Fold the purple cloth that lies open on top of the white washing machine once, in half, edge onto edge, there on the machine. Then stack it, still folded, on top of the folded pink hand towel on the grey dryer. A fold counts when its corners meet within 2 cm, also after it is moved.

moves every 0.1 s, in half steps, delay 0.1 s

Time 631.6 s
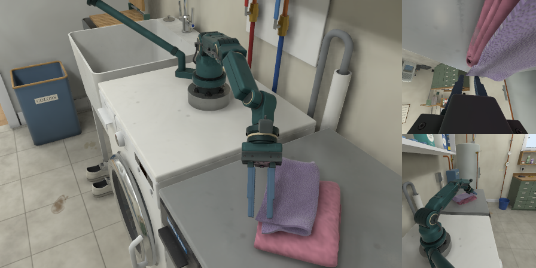C536 R526628362492560421598490482024

R500514500
R500516500
R500518500
R500500500
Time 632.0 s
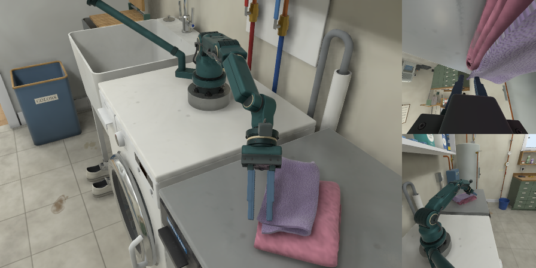C536 R526630362492560420598490482024

R499498503
hold
hold
hold
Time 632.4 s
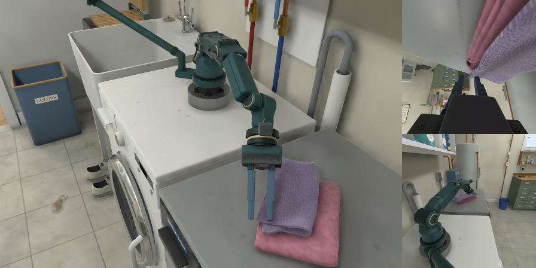C536 R526630362492560420598490482024

hold
R498502501500500500476
hold
R498502501
hold
